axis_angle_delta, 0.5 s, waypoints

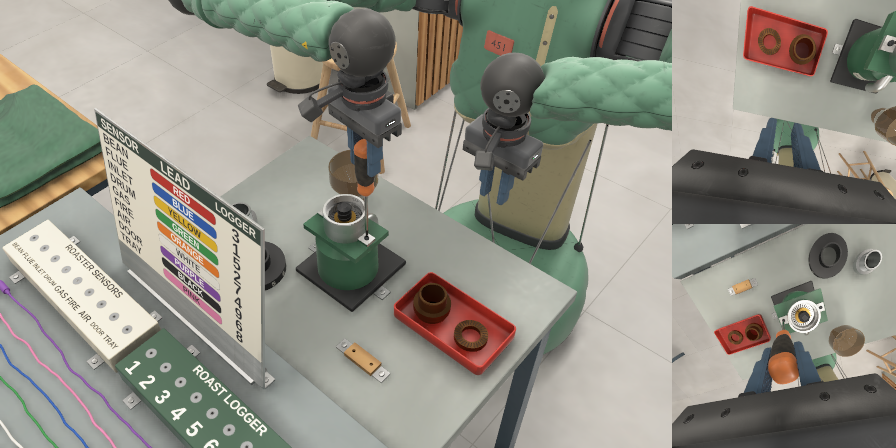R 689 -35 303, 0 0 -100, -28 -96 0, 29. L 568 135 222, 0 0 -100, -17 -99 0, 22. Camera 1343 394 989, -55 -42 -72, -56 83 -5

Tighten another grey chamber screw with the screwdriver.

right position: 0.1 -0.2 -0.4; rotation: 0.00 0.00 1.00 48.6; gripper: 2.3
left position: 0.0 0.0 0.0; rotation: 0.98 0.21 -0.02 0.1
